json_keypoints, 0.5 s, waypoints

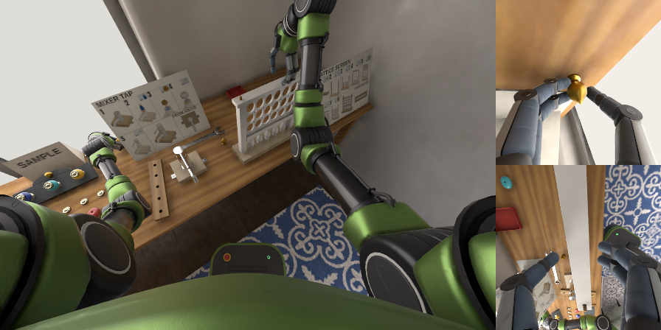R 700 -113 378, -2 1 -100, -84 -55 1, 57, tips 0 -38 145, 12 37 147, -12 36 146. L 664 677 30, 56 9 -82, 44 81 39, 20, tips 0 19 144, 12 -19 146, -12 -17 146. Base. Head 0 60. Camera 102 2 770, 50 0 -87, 0 -100 0
{"right": {"points": [703.2, -114.8, 497.7, 732.8, -91.8, 377.4, 668.1, -134.4, 378.2], "thumb": [0.0, -37.8, 145.0], "index": [11.5, 37.2, 146.8], "middle": [-11.5, 36.3, 146.2]}, "left": {"points": [595.9, 666.6, 128.2, 672.2, 693.2, 37.3, 654.8, 660.8, 21.9], "thumb": [0.0, 18.6, 144.3], "index": [11.5, -19.5, 146.2], "middle": [-11.5, -17.4, 145.6]}, "base": [0.0, 0.0, 0.000], "head": [0.002, 1.048]}

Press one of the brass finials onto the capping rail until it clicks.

{"right": {"points": [703.2, -114.7, 497.7, 732.9, -91.7, 377.3, 668.2, -134.1, 378.1], "thumb": [0.0, -38.1, 145.1], "index": [11.5, 37.1, 146.9], "middle": [-11.5, 36.6, 146.3]}, "left": {"points": [592.8, 663.4, 158.7, 664.1, 686.3, 64.1, 653.1, 666.6, 54.3], "thumb": [0.0, 6.1, 140.6], "index": [11.5, -6.6, 142.3], "middle": [-11.5, -7.6, 142.6]}, "base": [0.0, 0.1, 0.000]}
